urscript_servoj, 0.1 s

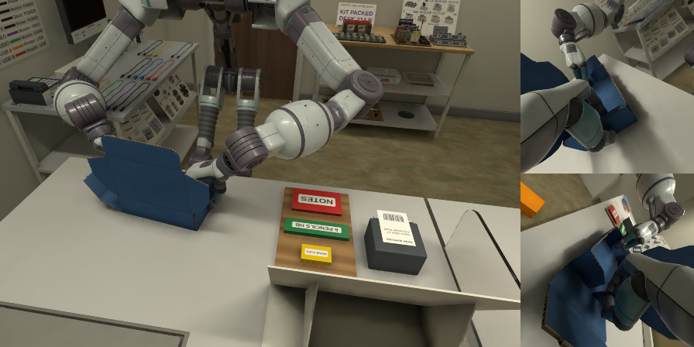R joints 55 39 -37 109 62 -61 -57, 696 -109 42, 45 0 -89, 3 100 2, 0, tips 24 46 133, 28 64 135, 9 55 78. L joints 78 44 -62 95 97 -65 -62, 675 112 35, 3 -7 -100, 12 99 -7, 10, tips 22 -34 152, 25 -70 152, 8 -60 79. Torso joints 433. Base. Camera 1352 364 681, -79 -11 -61, -16 99 3
servoj([0.9633, 0.6804, -0.6465, 1.9034, 1.0736, -1.0714, -0.9893]) # right
rq_move(255) # right
set_thumb([0.024, 0.046, 0.133]) # right
set_index([0.028, 0.064, 0.135]) # right
set_middle([0.009, 0.055, 0.078]) # right
servoj([1.3601, 0.7715, -1.0887, 1.6508, 1.6861, -1.1428, -1.0735]) # left
rq_move(233) # left
set_thumb([0.022, -0.034, 0.152]) # left
set_index([0.025, -0.070, 0.152]) # left
set_middle([0.008, -0.060, 0.079]) # left
set_torso([0.433])
set_base([0.000, 0.000, 0.0000])

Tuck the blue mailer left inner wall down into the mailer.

servoj([0.9684, 0.6752, -0.6507, 1.8943, 1.0644, -1.0758, -0.9862]) # right
set_thumb([0.026, 0.066, 0.122]) # right
set_index([0.033, 0.044, 0.120]) # right
servoj([1.3324, 0.7645, -1.0826, 1.6035, 1.7221, -1.1382, -1.1214]) # left
rq_move(218) # left
set_thumb([0.021, -0.031, 0.153]) # left
set_index([0.022, -0.086, 0.155]) # left
set_middle([0.008, -0.054, 0.090]) # left
set_torso([0.432])
set_base([0.000, 0.000, 0.0004])
